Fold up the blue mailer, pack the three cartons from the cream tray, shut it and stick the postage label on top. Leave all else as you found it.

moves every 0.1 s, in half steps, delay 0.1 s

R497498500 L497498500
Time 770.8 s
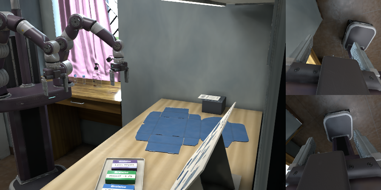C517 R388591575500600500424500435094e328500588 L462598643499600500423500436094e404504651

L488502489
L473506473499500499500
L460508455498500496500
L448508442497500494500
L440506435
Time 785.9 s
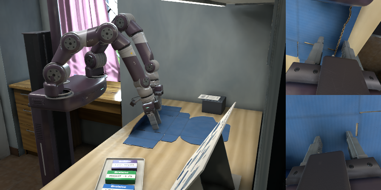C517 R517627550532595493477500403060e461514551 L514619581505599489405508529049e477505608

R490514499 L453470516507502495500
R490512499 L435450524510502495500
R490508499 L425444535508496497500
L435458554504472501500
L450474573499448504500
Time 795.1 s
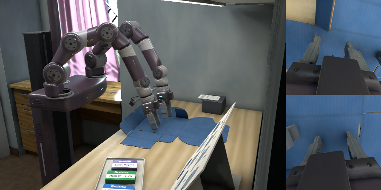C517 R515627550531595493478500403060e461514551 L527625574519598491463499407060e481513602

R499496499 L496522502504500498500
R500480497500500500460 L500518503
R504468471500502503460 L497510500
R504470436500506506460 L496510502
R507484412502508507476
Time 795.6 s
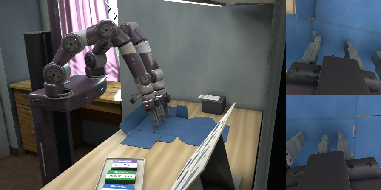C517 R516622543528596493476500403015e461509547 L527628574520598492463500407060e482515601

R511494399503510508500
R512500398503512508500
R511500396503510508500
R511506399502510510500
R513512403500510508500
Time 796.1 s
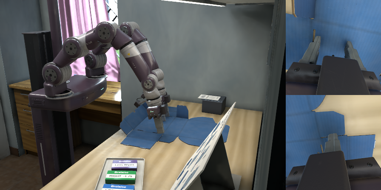C517 R520623515519598494466501406000e464514530 L527628574520598492463500407060e482515601

R507512433500506506500
R500504473
hold
hold
R493512502499502499500
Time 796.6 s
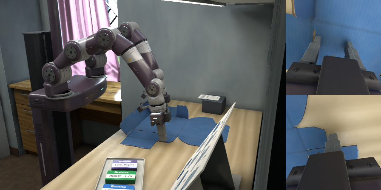C517 R521624506516599494464500407000e465518525 L527628574520598492463500407060e482515601

R486524501499504499500 L496508502
R489520501
R497512503
R500506508
R503500514
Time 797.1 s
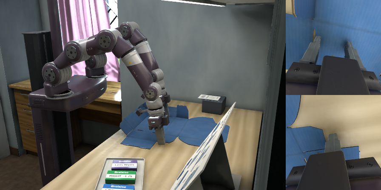C517 R520629507517598493462500407000e466520525 L527628574520598493463500407060e482515601

R505500518
R508500518
R505494513
R503488508
R502480510
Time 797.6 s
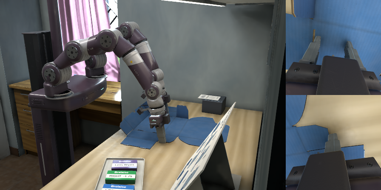C517 R521628510516598493462499407000e466519527 L527628574520598493463501407059e482515601

R503474511
R505468515
R507464520
R510462528
R513462536
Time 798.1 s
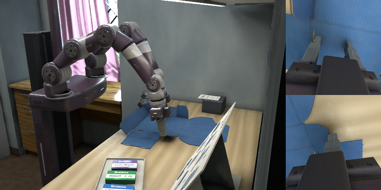C517 R522619513516598492462499407000e464514530 L527628574520598493463501407059e482515601

R518470549
R523482558503500500500
R527496562504500498500
R527504560508500497500
R525516561514500494500
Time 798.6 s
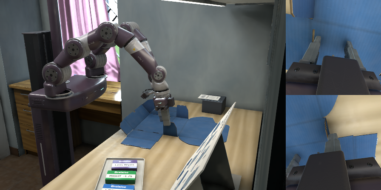C517 R528615528517598496462502407000e465513537 L527628574520598493463500407059e482515601

R524528560517500491500
R521540549518500492500
R516546533517500494500
R508536518511500494500
R500516508507500495500 L497504500
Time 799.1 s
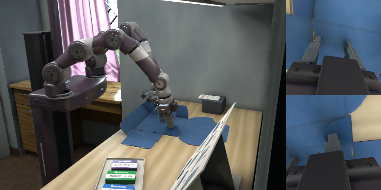C517 R533625539522597509462517409000e470521539 L527628574520598493463500407060e482515601

R489482503500498506500 L497492500
R479452500492498515500 L500474500500500503485
R472438498488498519500 L511442497502500510500
R470440497488500519500 L524422492505502518500
R467446486489500515500 L545426501507502520500
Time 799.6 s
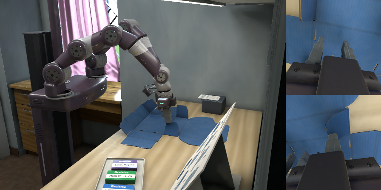C517 R528614539511599503462507408000e466514541 L530617573512599494463499407045e481511603

R463454472492498512540 L564444513505502515500
R459466462496500507540 L579470526502502510500
R458478459499500504537 L581488533
R472488474 L551496525
R490494491
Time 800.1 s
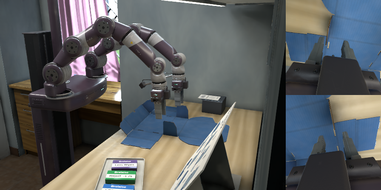C517 R519607531506600500462502407044e460506538 L548609578503600496462498408045e491518607

hold
L499498501
hold
hold
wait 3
R496498499
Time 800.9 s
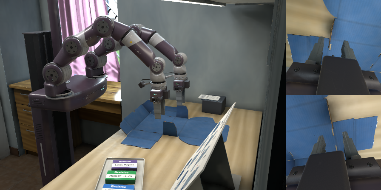C517 R519607530505600500462502407044e460507538 L548609579504600496462498408045e491518608

hold
hold
hold
L500524497504500498500
L500548494508500497496
L497546492517500494500
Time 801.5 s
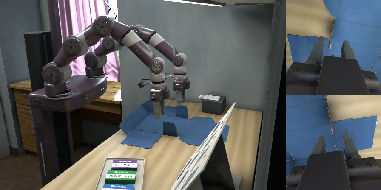C517 R518606530505600500462502407044e460506538 L548613578505600499462501408045e492522605

L495528490525498488474
R496498502 L492512490528498487500
L494506492524500489485
L497504497515500492500
hold
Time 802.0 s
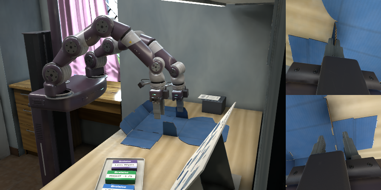C517 R518606530505600500462502407044e460506538 L548618576514597520464523410002e490527597

R499494501
R494490503
R494488503 L494504503495500493500
R497488503 L492502503491500483500
R499492501500500503500 L489502506488500475500
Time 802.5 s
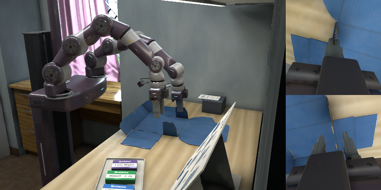C517 R517605530505600500462502407044e459505538 L547618576519596520465525410002e487523597

R501494501502500504500 L488502508487500469500
R506496500502500504500e504506498 L486504509486500468500e471458508
R507498498e508506500 L482504511486500468500
R506498500502498504500e511508497 L478506510484500470500
R506498500e511508497 L475506510484500470500
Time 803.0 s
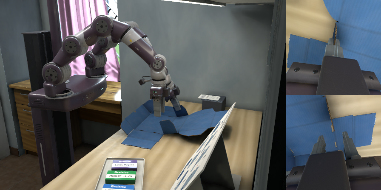C517 R519604530502600501462502407044e461507538 L545616577549587508473524407002e478514600

R504500498500500503500 L474508511484500470500
R504500498500500503500 L476510511484500470500
R507500498500500503500 L476510511486500474500
R507502498502500504500 L481512509488500478500
L488510508494500492500
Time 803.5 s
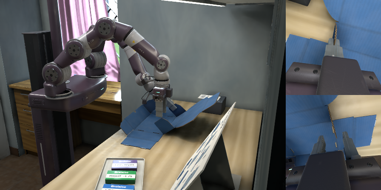C517 R520604530498600502463501407044e464510537 L540616579575566496479519404002e465521607

hold
L495510506
hold
R499504501
R500528497497504500500
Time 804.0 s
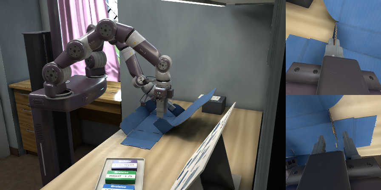C517 R521604529498600502463501407044e464510537 L539616579577564495479518404002e465522607

R500552494493510502496
R501548501486516503500 L495510506500498503500
R503528508482520505475
R503512511480520507500
R505504510480516507485
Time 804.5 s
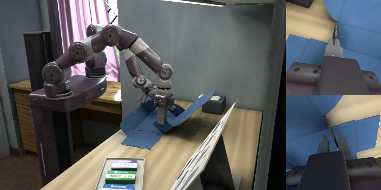C517 R521614530494599492451490413015e469517540 L539616579577563495479518404002e465522607

R503502506487510502500
R498502496494504500500
R497502494
hold
hold
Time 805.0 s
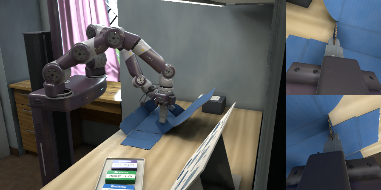C517 R522614531491599486447483417003e470518543 L539616578577564494478517404002e464522607

L498510509502498504538
hold
hold
hold
L494496503
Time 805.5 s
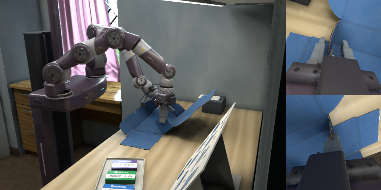C517 R522614531490598485446482417002e470518542 L539617579576565495479517404040e465522607

R493504499495500490500 L486482506
R489504501492500482500 L478468512
R485506502488500475500 L472464515
R483508504484500470500 L472468515500502503500
R480510504483500468500 L470472518502504507500
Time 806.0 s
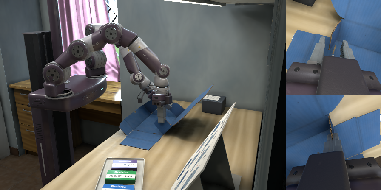C517 R520615531506597478443485419002e464510546 L534611582576565495478517404040e460515611

R479510505484500470500 L466476520502508510500
R479512508486498468500 L466482520501510511500
R478512510486498468500e486500509 L466490520502510513500e490468520
R476512511486500468500 L467492519501510514500
R481514509484500467500 L470496516501510514500
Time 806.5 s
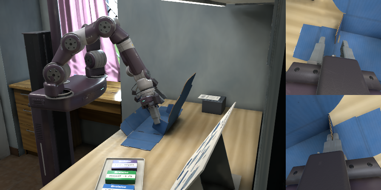C517 R516617533537586465440493420002e458508551 L525606587568573489469515406040e454506618

R482512508484498470500 L470496518502510513500
R486510506488498475500e464542513 L470494518502508513500e503468508
R492506503494500486500e473530508 L482496511500504508500
Re493510502 L494500503
hold
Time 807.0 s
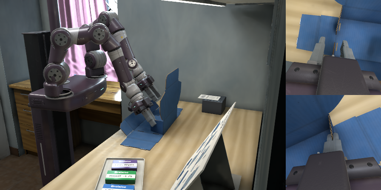C517 R513619535555572458439500421002e451515554 L518605591560579485461512409040e453501621

hold
L494552495492502503500
R500500500499498501500 L490600491485502508500
R500500500500500503500 L490596496485500508500e517580499
R499500499502500504500 L493566499489500503500
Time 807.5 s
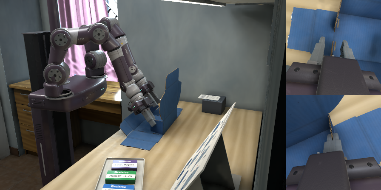C517 R513619535554573458439499420002e451515554 L518619590556580479460504408040e455515621

R499500499 L500540497493500502500e520530493
R499500499500500503500 L507518495e517514494
L517502491
L524498489
L529498486
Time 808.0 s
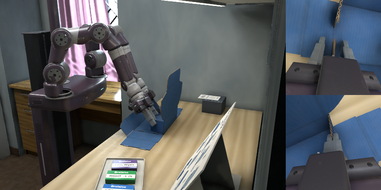C517 R513619535553574458439499421002e451514554 L520626589555580476460500408040e459519619

L531500487
L531504487
Re503500503 L531506487e513520495
Re506500503 L529508486e508524497
Re506500503 L525508488e510524495
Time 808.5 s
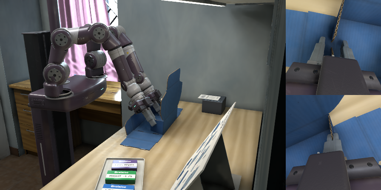C517 R513619535553574459439499421002e452514554 L528625585555580476460500408040e463522618

Re506500503 L515506492e506516497
hold
hold
hold
L500504497500500497485
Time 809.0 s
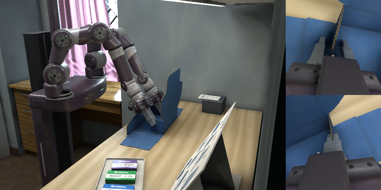C517 R513619534553574458439499421002e452513554 L531626584555580476460500408040e464523618

L501502496500500497460
Re503500503 Le497506497
L498504496500498500500
hold
hold
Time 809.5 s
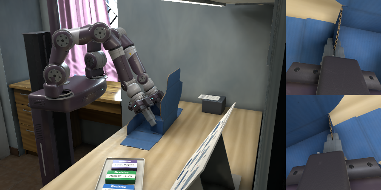C517 R513619535553574458439499421002e452513554 L531626583555580476461500408007e464523617

hold
R500496500499498501528
R494488500
R471458506500500503500 L500504500
R444434511503498506500e433438499 Le504502496
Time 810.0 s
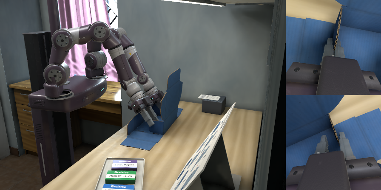C517 R510614535552575458439498420030e449509554 L531626583555580476461500408007e464523617

R427444509506496517500 Le496512502
R421468501508494529500
R425488496510492536500
R430498493512490538500
R432500492513492539500
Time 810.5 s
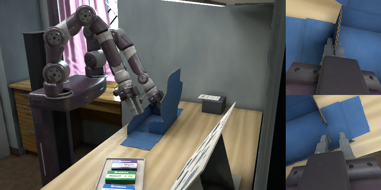C517 R490606535534589468447490416030e438493550 L531626583555580477461500408007e463524618

R430500493512492538470
R429502492512492538500
R434510492512492538500
R460542493510494528500
R488570492505496515500
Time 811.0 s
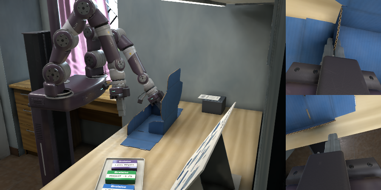C517 R474610533506598479458484411000e443490546 L531626583555580477461500408007e463524618

R511556491502498507500
R522526493
R520506493
R514500491501500499500
R518498486504500498500
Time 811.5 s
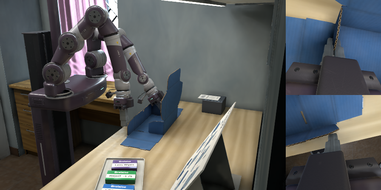C517 R478618530503598481459483410000e452497543 L531626583555580477461500408007e463524618

R529498486506500497500
R545496489506498497500
R554496498506498497500
R560498514507500495500
R559498530507500495500
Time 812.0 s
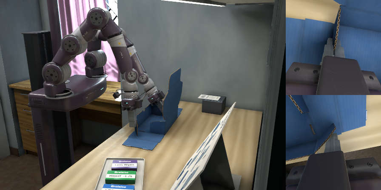C517 R491618530505599486460490409000e456499541 L531626583556580477461500408007e463524617

R550496540507498495500
R536498546508498494500
R520498556508500494500
R506498565507500495500
R492500563508498497500
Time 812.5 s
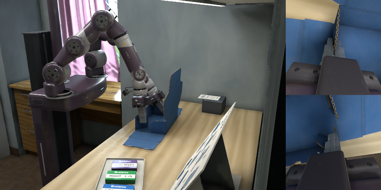C517 R499618544509599493460497408000e458501547 L531626583556580477461501408007e463524617

R481500550
R480500531504500498500
R487494515504500498500
R500464497
R510434480
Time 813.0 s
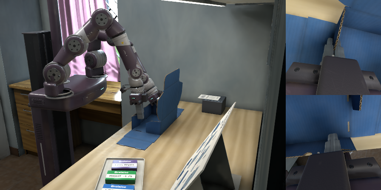C517 R497615551510599497461501408000e454498550 L531626583555580476460499408007e462524618

R505444450500500500500
R494472424
R485492410497500500500
R479502408
R476508410
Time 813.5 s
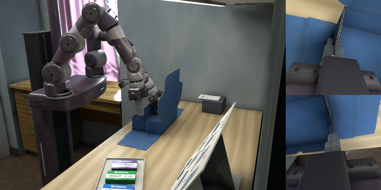C517 R496607531511599496461501408000e449494539 L531626583555580476460499408007e463524618

R475514409
R475522412
R473528413
R474530416
R475536418499500501500
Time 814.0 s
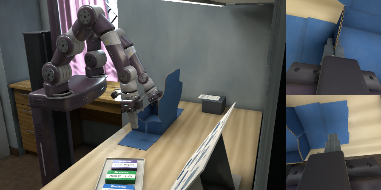C517 R490614507511599496461501408000e449498524 L531626583555580476460499408007e462524618

R477548430
R482556446
R489536468
hold
R497500500
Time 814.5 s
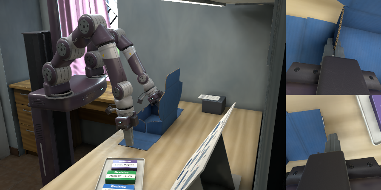C517 R486624495510599496461501408000e451505514 L531626583555580476461500408007e463524618

hold
R499500501
hold
hold
R500498503
hold
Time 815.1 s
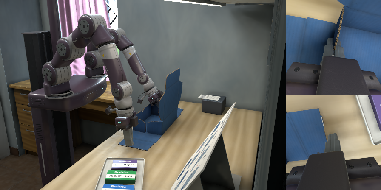C517 R486624495510599496461500408000e451505515 L531626583555580476461500408007e463524618

hold
hold
R497510500500502500500 L500504503496500502500
R494522500 L500504503493500502500
R499520504500502500500 L500504503493500502500
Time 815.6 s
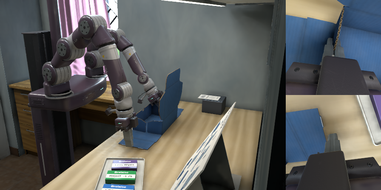C517 R486626495510599496460500408000e453507514 L531626583554580474461497408007e461526620

R503510511
R506502517 L499504501497498500500
R507496520
R506476517 L499504501
R505456515 L499504501501502499500
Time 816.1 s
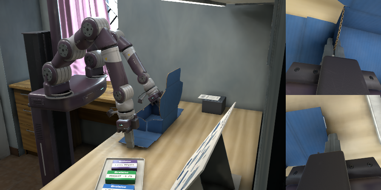C517 R487626498510599496460500408000e454506516 L531626583554580473461495408007e461526620

R508442524 L499504501503502497500
R513436533 L497504500504500498500
R518436543 L497504500504500498500
R518440549 L499504501506500497500
R521448551
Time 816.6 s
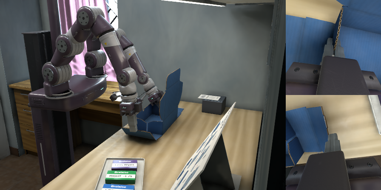C517 R491609507510599495459500409000e447496526 L531626583555580475460499408007e463524618

R522456556
R525462558
R527466560
R528474558497500500500
R529484554493500499500
